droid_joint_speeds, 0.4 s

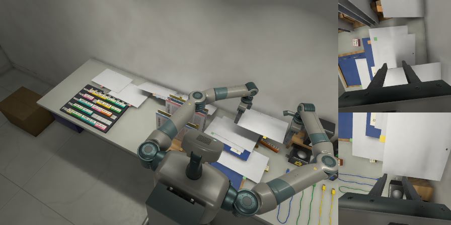R joints 97 43 -95 71 97 -98 -60, 693 -382 169, -12 -1 -99, 99 -4 -12, 54. L joints 93 -4 -88 48 -85 98 -40, 703 -62 161, -12 2 -99, 99 -3 -12, 54. Torso joints 647. Base. Camera -367 -103 1387, 56 30 -77, 49 -87 2

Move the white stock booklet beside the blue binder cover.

[0.00, -0.10, -0.01, 0.11, 0.06, 0.06, 0.21, 0.58, 0.00, 0.27, 0.00, 0.34, 0.01, 0.02, 0.08, 0.58, 0.002, 0.000, 0.000, 0.000]
